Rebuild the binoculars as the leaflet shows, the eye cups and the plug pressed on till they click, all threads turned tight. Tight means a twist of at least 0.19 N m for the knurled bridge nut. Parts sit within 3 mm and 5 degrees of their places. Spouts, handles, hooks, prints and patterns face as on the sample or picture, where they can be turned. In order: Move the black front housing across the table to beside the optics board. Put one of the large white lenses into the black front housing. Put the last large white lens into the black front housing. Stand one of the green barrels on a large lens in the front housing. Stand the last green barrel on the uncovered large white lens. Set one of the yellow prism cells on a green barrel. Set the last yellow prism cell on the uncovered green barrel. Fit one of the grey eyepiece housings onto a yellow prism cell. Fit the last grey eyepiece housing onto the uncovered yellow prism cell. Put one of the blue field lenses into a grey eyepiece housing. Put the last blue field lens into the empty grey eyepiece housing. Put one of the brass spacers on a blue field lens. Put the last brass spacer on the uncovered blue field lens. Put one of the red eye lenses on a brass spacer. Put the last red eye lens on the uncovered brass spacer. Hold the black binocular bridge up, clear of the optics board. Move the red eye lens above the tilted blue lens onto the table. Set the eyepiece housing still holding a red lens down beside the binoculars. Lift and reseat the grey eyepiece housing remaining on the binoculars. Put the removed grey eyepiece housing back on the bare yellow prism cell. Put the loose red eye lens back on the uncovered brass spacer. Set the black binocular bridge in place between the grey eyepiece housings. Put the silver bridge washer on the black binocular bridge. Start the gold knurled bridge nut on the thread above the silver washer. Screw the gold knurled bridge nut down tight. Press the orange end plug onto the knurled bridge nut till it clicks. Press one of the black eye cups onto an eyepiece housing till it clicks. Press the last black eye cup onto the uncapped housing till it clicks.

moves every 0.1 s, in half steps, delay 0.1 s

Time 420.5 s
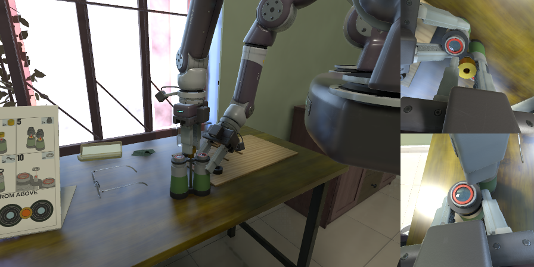C519 R502576394447564444428500569043e550473416 L494562392500600500443500418026e516446361

hold
hold
hold
L501500499500498500515
hold
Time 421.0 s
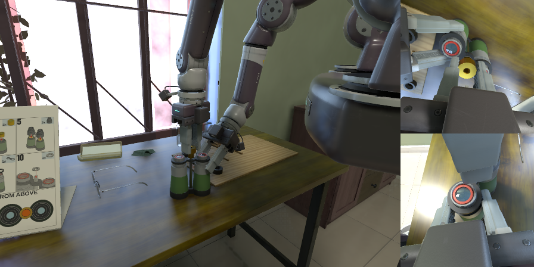C519 R502576394447564444428500569043e550473416 L494562392500600500433500426026e516446361

hold
hold
L501498499501486499500
L501498499500460500500
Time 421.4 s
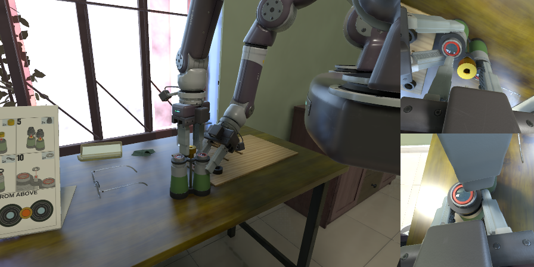C519 R502576394447564444428500569043e550473416 L495562392500600500433499425041e516446361

L501498499500430500500
L501498499500400500500
L500498497500384500500
L500498497499380501500
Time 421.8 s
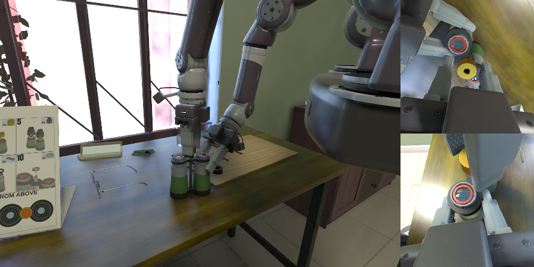C519 R502576394447564444428500569043e550473416 L495562392500600500474500403041e515446361

L501498499499380501500
L501498499500378500500
L501498499500378500500
L501498499500378500500
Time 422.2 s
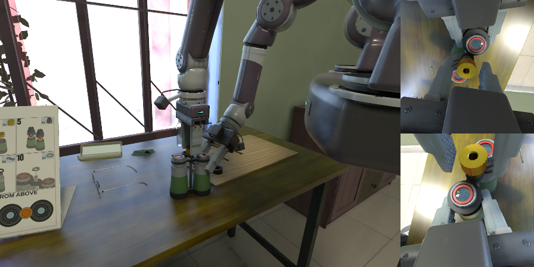C519 R502576394447564444428500569043e550473416 L495562392500600500558500418041e516446361

L501498499499378501500
L501500499500378500500
L501500499500378500500
L500498497499376499500
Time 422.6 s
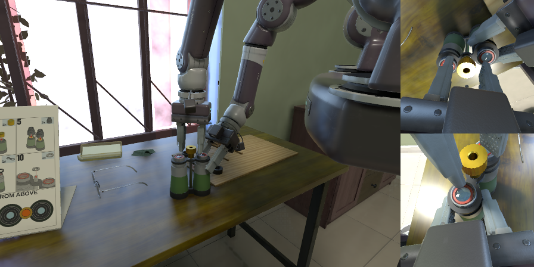C519 R502576394447564444428500569043e550473416 L495562392500600500600501492041e516446361

L501498499499378499500
L501498499500380500500
L501498499500378500500
L501498499500378500500
